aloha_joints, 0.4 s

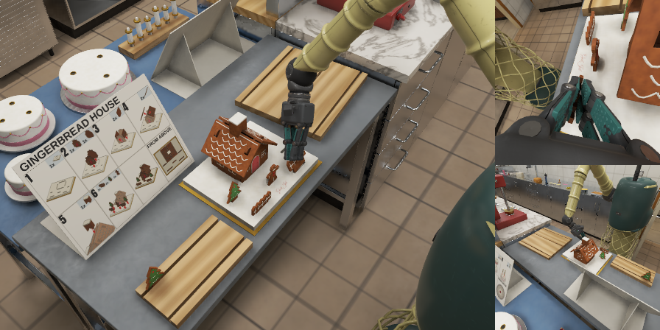R joints 133 -2 8 102 35 -60 71, 649 -17 71, -42 51 -75, 90 14 -41, 7. Torso joints 602. Camera 65 692 1082, 48 -44 -76, -68 -73 -1
[2.323, -0.040, 0.136, 1.788, 0.612, -1.046, 1.238, 0.06, 0.602]

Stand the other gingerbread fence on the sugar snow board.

[2.305, 0.016, 0.151, 1.797, 0.640, -1.041, 1.203, 0.07, 0.602]
